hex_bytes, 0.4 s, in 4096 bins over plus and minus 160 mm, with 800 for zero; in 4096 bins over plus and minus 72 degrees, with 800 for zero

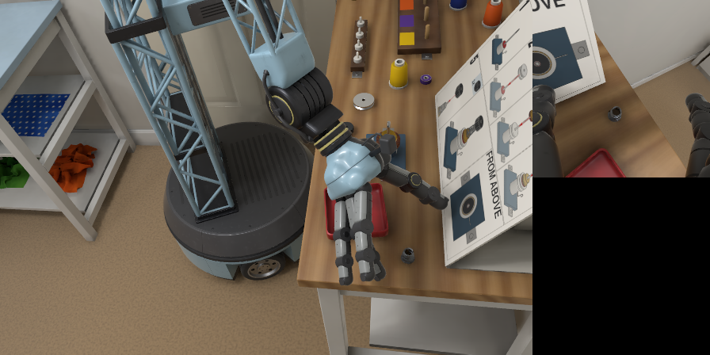R 112 689 429, 53 60 -60, -68 -13 -73, 152, tips 0 -92 177, 30 124 157, 0 90 178, -30 124 157. Camera 767, -13 76 63, 99 17 0

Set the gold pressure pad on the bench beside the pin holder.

81B7A17847EC7A285511E80089480880080080080077A802800800800
